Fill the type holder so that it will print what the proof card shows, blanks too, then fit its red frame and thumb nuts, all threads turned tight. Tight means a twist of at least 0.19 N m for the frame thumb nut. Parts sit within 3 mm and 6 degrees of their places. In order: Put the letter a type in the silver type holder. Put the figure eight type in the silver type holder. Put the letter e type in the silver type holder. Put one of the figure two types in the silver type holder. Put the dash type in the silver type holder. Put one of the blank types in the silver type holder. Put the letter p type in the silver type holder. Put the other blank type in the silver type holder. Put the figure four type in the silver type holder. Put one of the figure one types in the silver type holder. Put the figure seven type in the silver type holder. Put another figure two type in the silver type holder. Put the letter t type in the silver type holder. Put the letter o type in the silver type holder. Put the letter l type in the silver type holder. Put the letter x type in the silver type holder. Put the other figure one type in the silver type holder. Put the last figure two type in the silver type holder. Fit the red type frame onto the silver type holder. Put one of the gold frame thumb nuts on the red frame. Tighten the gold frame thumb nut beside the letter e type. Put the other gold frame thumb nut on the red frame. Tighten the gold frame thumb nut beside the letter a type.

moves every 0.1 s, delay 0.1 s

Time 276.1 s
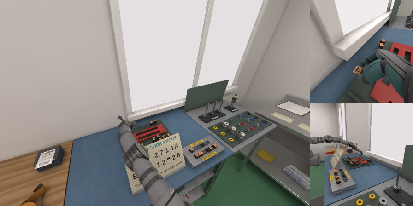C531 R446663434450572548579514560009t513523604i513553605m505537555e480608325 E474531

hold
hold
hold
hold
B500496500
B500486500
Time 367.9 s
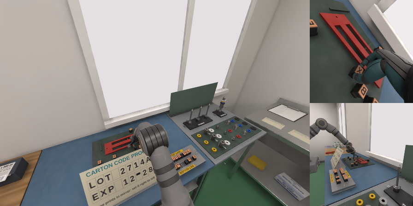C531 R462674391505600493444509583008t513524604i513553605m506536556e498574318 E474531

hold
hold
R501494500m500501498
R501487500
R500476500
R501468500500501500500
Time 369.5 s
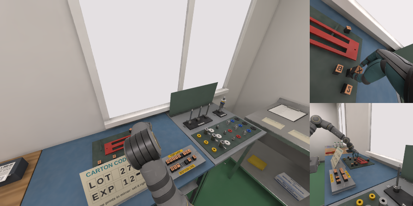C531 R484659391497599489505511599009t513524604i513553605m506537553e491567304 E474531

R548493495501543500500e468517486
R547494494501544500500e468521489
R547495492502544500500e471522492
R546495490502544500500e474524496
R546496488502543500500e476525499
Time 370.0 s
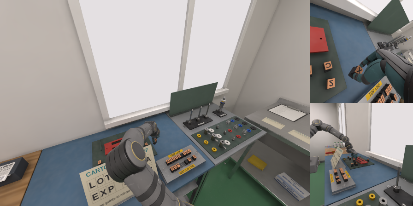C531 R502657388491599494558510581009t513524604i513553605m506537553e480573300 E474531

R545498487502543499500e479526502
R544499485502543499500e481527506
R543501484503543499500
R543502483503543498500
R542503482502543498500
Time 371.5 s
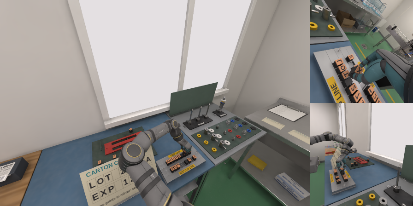C531 R550661369507599508572501431009t513524604i513553605m506537553e477600319 E474531

R527506488499529498500
R520505491499521498500
R512503494499513499500
hold
Rt501515496i502486496
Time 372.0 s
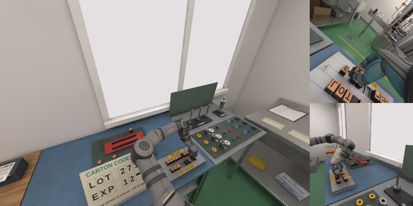C531 R559663364512599504545498411009t513524604i513553605m506537553e486605328 E474531

hold
hold
R500500501
R500501501
R500508501500500499500
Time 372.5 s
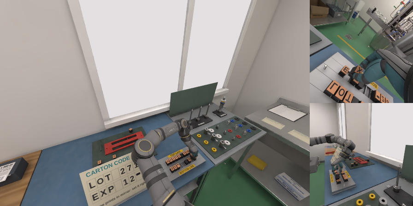C531 R560663364512599503544498410009t513525604i513554605m506537553e487605329 E474531

R500516501499500498500
R500520501
R499519501
R499513502
R499507503
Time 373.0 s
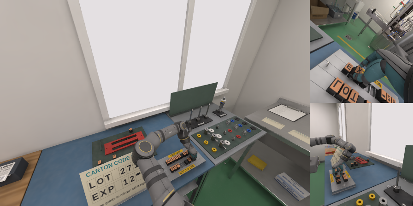C531 R559669364514599503544496410009t513525604i513554605m506537553e487608329 E474531

R500504502503500501500
R500503499506500502500
R501502497509500503500
R500502495509499503500
R499501496
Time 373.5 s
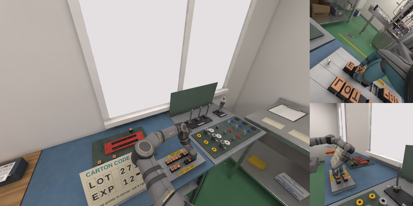C531 R560671365512599508544502410008t513525604i513554605m506537553e486608329 E474531

R498501497503499503500
R500502500499500506500
R504503502496500510500
R506505503495500510500
R506506503495500509500
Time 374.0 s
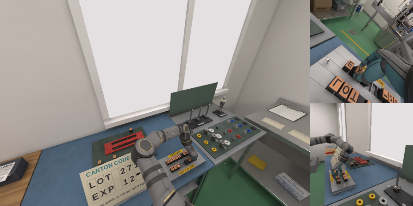C531 R559672364505599510544507411008t513525604i513554605m506537553e487605329 E474531

hold
hold
R501501500500500501500
R500500500
hold
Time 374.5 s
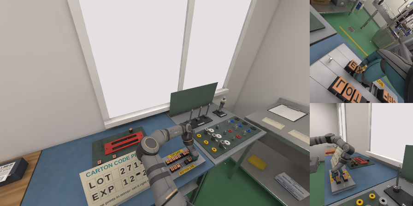C531 R560673364499600507544506410008t513525604i513554605m506537553e492605332 E474531

hold
Rt501507498i501492498
R500499500t500499500i500499500
Ri500501500
R500497500t500499500i500502500
R500488500t500499500i500502500
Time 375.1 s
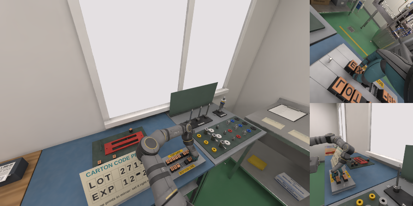C531 R560673364499600507544507410011t512523604i512556606m506537553e492605331 E474531

R499478501t500497500i500503500
R491474506500495499500t500496500i500503500e491492493
R480475512501489498500t500497500i500503500m500499502
R464482521502480496500m500500505
R449489529503473495500m500500505
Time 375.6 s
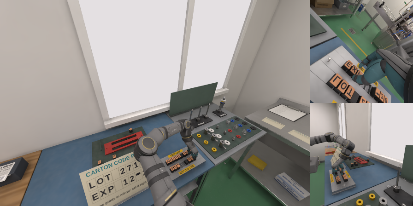C531 R557665366499600507549507413016t512520604i512560606m506537553e489602330 E474531

R437494537504466494500m500500505
R429497541505462493500m499500505
R425498544506459493500e463505466
R423499544507458494500m500500502e467508467
R423500544508458495500m500500502e473506470
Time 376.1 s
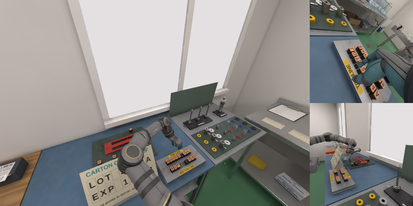C531 R533663381503599514583505444017t512519604i512560606m505537561e476602319 E474531

R423500545508458496500e479505474
R424501545509458497500e483505477
R424501545509458498500
R425502545510458499500
R424502545510458500500
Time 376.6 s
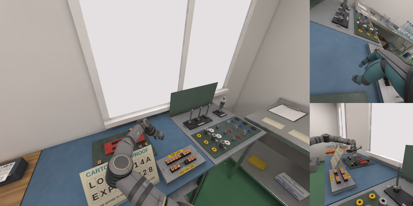C531 R504663399498597525600503497017t512519604i512561606m505537562e467604309 E474531

R425502545510458501500
R425503545510458502500
R426504546509457504500
R427504546509458505500
R431504544508460505500
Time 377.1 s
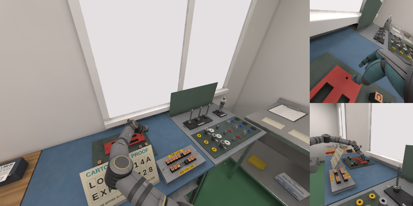C531 R475665416481593530586501551017t512519604i512561606m505537562e467605309 E474531

R438504541508464506500
R451504533506471505500
R465504525504479504500
R481502515503487503500
R492501508
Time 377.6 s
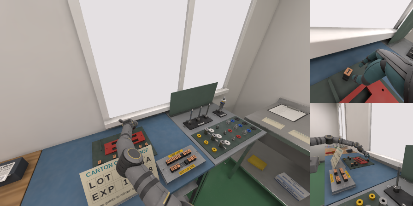C531 R453667429464590525558500582017t512519604i512561606m505537562e474608319 E474531

R498500503
hold
hold
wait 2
R497503503
R494506506499499500500
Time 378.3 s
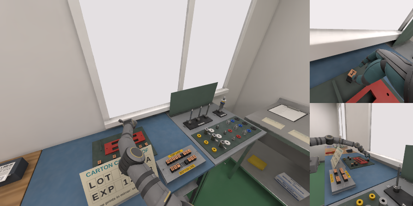C531 R451667430462589525555500584017t512519604i512561606m505537562e476609321 E474531

R493511506
R494514505
R497516502
R499516501t500502500i500495499
R500514500t500504500i500493499
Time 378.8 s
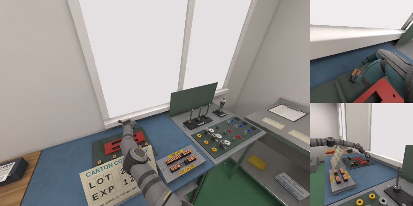C531 R449671432462589524554500584017t512519604i512561606m505537562e479615324 E474531

R500509501i500494500
R500505500t500504500i500496500
Rt500501500i500501500
R501501500t501505499i501495498
Rt501510497i502489496m500500497
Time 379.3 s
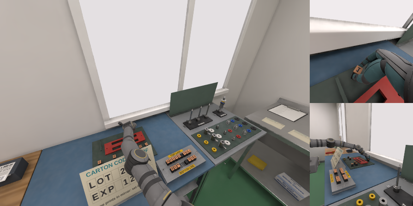C531 R449674432462589524554500584011t512522604i513555605m505537562e480617325 E474531

Rt501515496i502484495
hold
R500499500t501514496m500500497
R500494500t501515496
R500487500m500500497
R500476500
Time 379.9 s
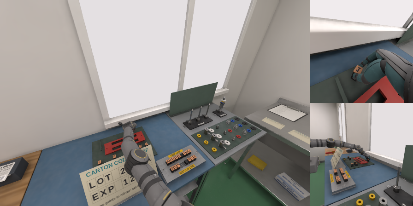C531 R449675432462589524554500584009t513524604i513553605m505537558e480617325 E474531

R502468499
R509466494500505499500m500500498
R519470488500511499500e481476479
R533478478499520498500e474478469
R546484469499528497500m500500498e470484462
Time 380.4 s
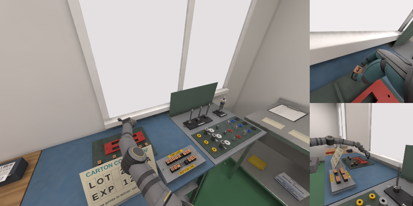C531 R451664431463589525557500582009t513524604i513553605m505537555e477610322 E474531

R557487461498535497500
R564489456498540496500
R568489453498542496500
R570490453497543495500
R570491453496544496500
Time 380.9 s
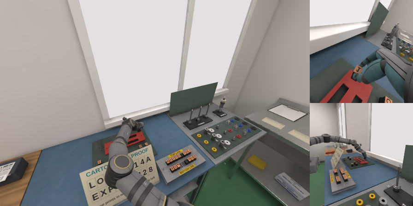C531 R471659418479591536586499551009t513524604i513553605m505537553e466604308 E474531

R571493453496544496500
R571494453496544497500e496506495
R571496452496544497500e498508499
R570499451495544498500
R569502449496544498500
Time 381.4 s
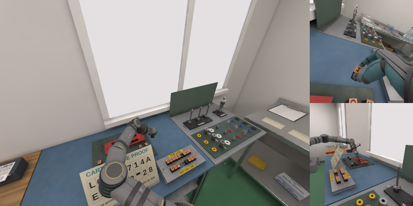C531 R498657400504593536600497498009t513524604i513553605m505537553e463606303 E474531

R569505448496543498500
R568507446497542498500
R566509444497541498500
R563511443498539498500e507508514
R559512444498537498500e507510514
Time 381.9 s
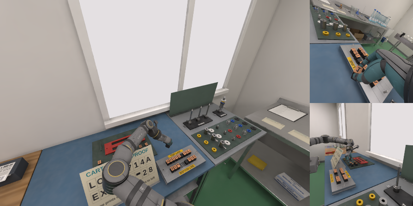C531 R524658379523594525584494445009t513524604i513553605m505537553e465607306 E474531

R552512448498533498500
R541510458498526498500
R529509469499519498500
R517506481
hold
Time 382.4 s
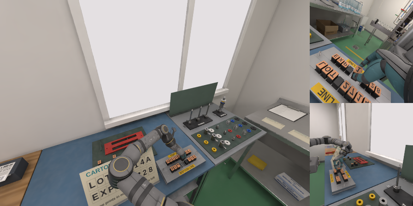C531 R543663360533594511555491417009t513524604i513553605m505537553e467610311 E474531

hold
hold
hold
hold
Re502491501
Re504483502
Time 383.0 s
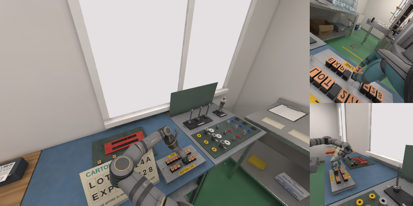C531 R545663357534594510551491414009t513524604i513553605m505537553e468611312 E474531

Re506479503
hold
hold
hold
hold
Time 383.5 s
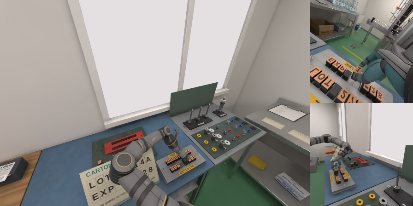C531 R545663357534594510551491414009t513524604i513553605m505537553e469605312 E474531

R501508500500502500500
R501515500501503500500
R500520500
R500519501
R499513502
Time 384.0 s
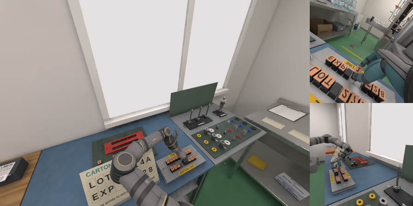C531 R546667357534594509549491413009t513524604i513553605m505537553e470606313 E474531

R499508503
R500504502503500502500
R501503499506501503500
R502502497507501505500
R503501497507501505500
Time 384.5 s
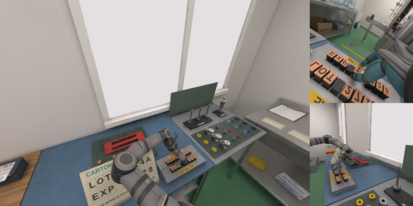C531 R545670358533594511548493413008t513524604i513553605m505537553e470607314 E474531

R504501498505500504500
R504501500504500500500
R501502499504500495500
R498504499505500491500
R496506498505500490500
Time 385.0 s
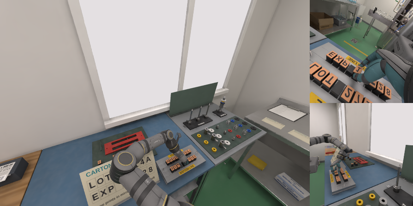C531 R546671357531594518548501412008t513524604i513553605m505537553e469605313 E474531

R496507498504500492500
R497505499503500495500
hold
R500501500
hold
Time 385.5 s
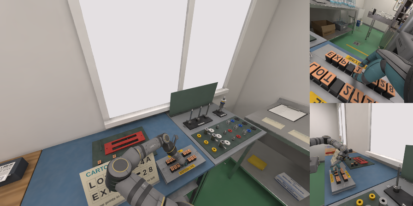C531 R545673357540589523548501412008t513524604i513553605m505537553e466609309 E474531

hold
Rt501511497i502489497m500501499
R500499500t500504499i500496499m500501500
Rt500499500i500501500m500499500
R500496500t500499500i500501500m500499501
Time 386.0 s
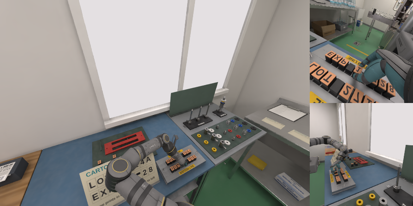C531 R545673357540589523548501412010t512524604i513554605m505538553e466609309 E474531

R500488500t500498500i500502500
R499478501t500498500i500502500
R493473506499501502500t500497500i500503500
R484474512498501504500m500500501
R471480522496502507500i500502500m500500504
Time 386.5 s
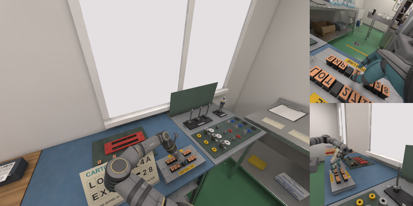C531 R544667357539589523548501412014t512521604i513558605m505537554e466607308 E474531

R459487531495503510500m500500505
R448492538494504513500i500501500m500500505
R442495543494504515500m500500505
R438498546494505517500
R437500548494507517500
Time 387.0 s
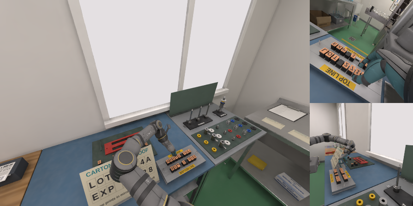C531 R527663370527595515544502410016t512519604i513560605m505536560e470603313 E474531

R435503545493509518500
R433505538493511517500m500500501
R434506524493512516500
R438508509493512513500
R450507498495510510500
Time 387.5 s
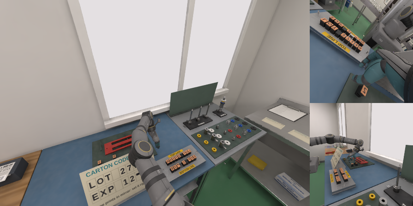C531 R501664384508600505532502405016t512519604i513560605m506536562e485606327 E474531

R463506493496508507500
R478504494
hold
hold
hold
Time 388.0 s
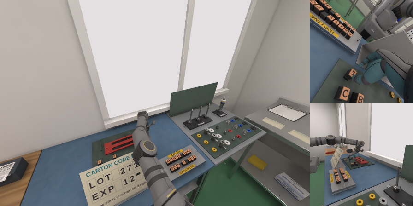C531 R489666382501600500523500403016t512519604i513560605m506536562e489609330 E474531

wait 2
R500508499
R500516498501501500500
R500522498
R501521499t500503500i500497500
R501516500t500505500i500495500
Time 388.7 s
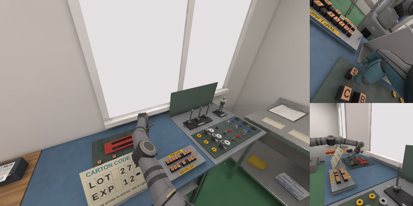C531 R489670382500600500523500403016t512519604i513560605m506536562e488610330 E474531

R501510500
R501506500t500504500i500495500
Rt501500500i500499500
Rt501506498i501493498m500500499
Rt501512496i502488496m500500497
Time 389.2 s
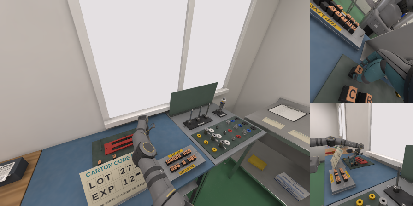C531 R489674382500600501522501403010t512523605i513555606m506536562e488612330 E474531

Rt502516495i503485495
Rm500500497
R500498500t501515496i502485495m500500497
R500494500
R500487500m500500497
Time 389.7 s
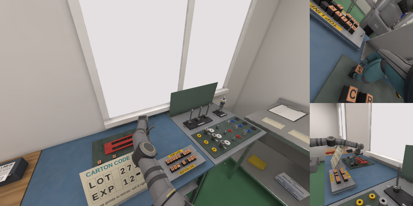C531 R489675382500600501522501403008t513525604i514554605m506536558e488612330 E474531

R500476500
R501468501500499500500
R503466503500495500500m500500498
R507470505501489500500
R511478507502480500500
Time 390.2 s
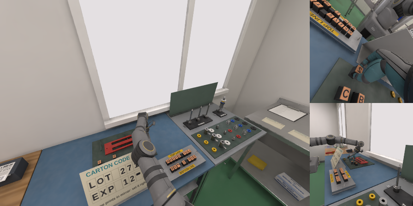C531 R489666382500600501523501403008t513525604i513554605m506536555e488608330 E474531

R515486509502472499500m500501499
R518491509503466499500
R520493508504462499500
R522493505505459499500
R523492503505458500500
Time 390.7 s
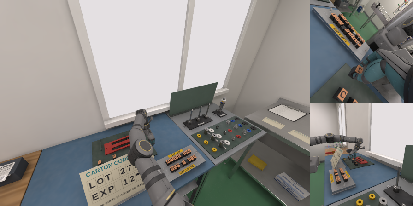C531 R494660385500600504555504417008t513525604i513554605m506537553e484604326 E474531

R524492500505457501500
R524492498505457501500
R524492495506458502500
R525492494506458503500
R526492492506458505500
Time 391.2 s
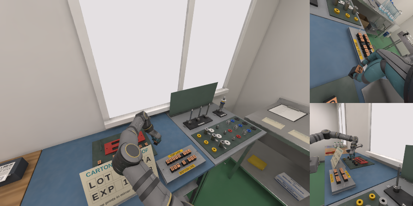C531 R503658386494599510591509459008t513525604i513554605m506537553e474593313 E474531

R526492491504458505500
R526492490504458506500
R526493490503458506500
R526494490502458507500
R526495489501458506500
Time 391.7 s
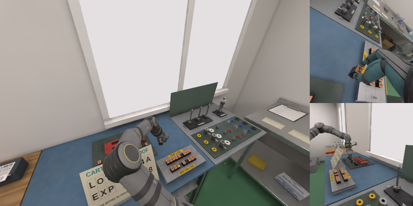C531 R512654383481598509598518513008t512525604i513554605m506537553e477576301 E474531

R526496488501458506500
R526497487500458505500
R526498486500457504500
R525498485500457503500
R525499484502457502500
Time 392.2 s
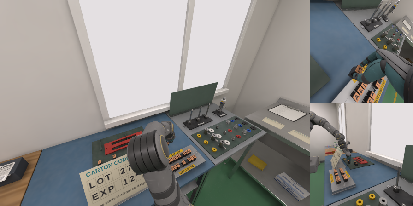C531 R521653377471596496574525562008t512525604i513554605m506537553e498560297 E474531

R524501483503458500500
R523503481505458499500
R523506480506458498500
R522508477509459497500
R522511476511460497500
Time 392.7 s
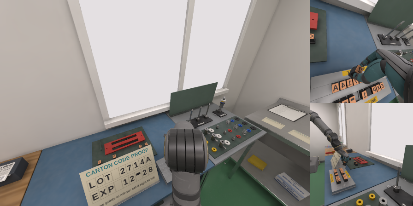C531 R530654370476596484530523593008t512525604i513554605m506537553e517554294 E474531

R521513474514461498500
R520515473517462498500
R518515474519465500500
R516514476519469500500
R512512481516476501500
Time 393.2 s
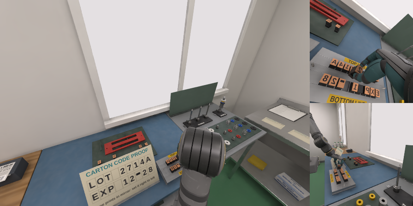C531 R538659360485599491480506598008t512525604i513554605m506537553e525554294 E474531

R509510486512482501500
R505506492
R503503496504494500500
hold
hold
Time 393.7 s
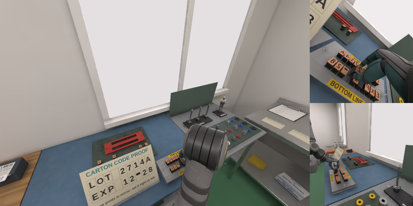C531 R541663355485599504458490590008t512525604i513554605m506537553e529556298 E474531

hold
hold
R500510501499501501500
R499519501498501501500
R500524501
R500521501
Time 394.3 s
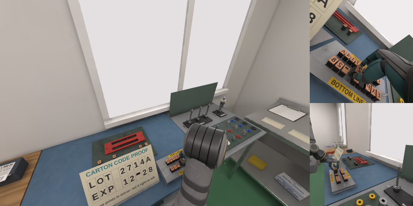C531 R541665355484599504458490590008t512525604i513554605m506537553e530557300 E474531

R500514499
R500508498499500500500
R500504499497500499500
R500502501494500498500
R499502504492500497500
